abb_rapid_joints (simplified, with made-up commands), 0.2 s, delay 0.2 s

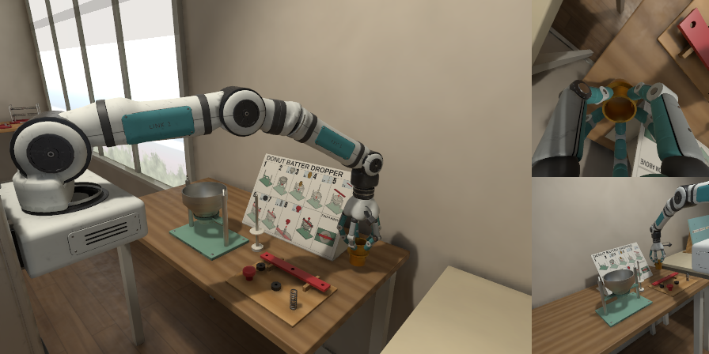R joints 22 76 42 0 61 -99, 736 -268 102, 0 0 -100, 21 98 0, 44, tips 0 -31 146, 28 -9 146, 17 24 146, -17 25 146, -30 -10 146. Torso joints 786. Base. Camera -89 -682 609, 68 66 -32, 70 -72 -1
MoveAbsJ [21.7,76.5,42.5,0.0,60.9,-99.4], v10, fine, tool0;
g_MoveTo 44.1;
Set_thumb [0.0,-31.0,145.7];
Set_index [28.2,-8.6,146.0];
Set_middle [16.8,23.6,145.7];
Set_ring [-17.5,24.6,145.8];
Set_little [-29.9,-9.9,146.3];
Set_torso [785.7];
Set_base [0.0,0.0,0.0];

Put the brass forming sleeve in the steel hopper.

MoveAbsJ [19.4,65.7,52.9,0.0,61.3,-94.9], v300, fine, tool0;
g_MoveTo 29.3;
Set_thumb [0.0,-12.1,136.7];
Set_index [-1.1,0.7,129.3];
Set_middle [0.9,1.4,130.9];
Set_ring [-1.1,0.7,130.0];
Set_little [0.1,1.1,129.3];
Set_base [-0.1,0.0,0.0];
